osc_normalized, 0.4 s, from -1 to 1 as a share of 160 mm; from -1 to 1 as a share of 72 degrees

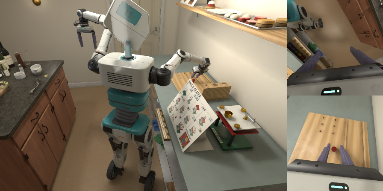R 690 -402 70, 50 29 -82, 50 -86 0, 41. L 329 501 384, 0 0 -100, 0 100 0, 128. Base. Camera -838 -448 835, 77 29 -56, 35 -94 -1

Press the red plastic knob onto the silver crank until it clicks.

[-0.004, 0.009, -0.063, 0.006, 0.004, 0.000, 0.36, 0.000, 0.000, 0.000, 0.000, 0.000, 0.000, -1.00, 0.000, 0.000, 0.000]
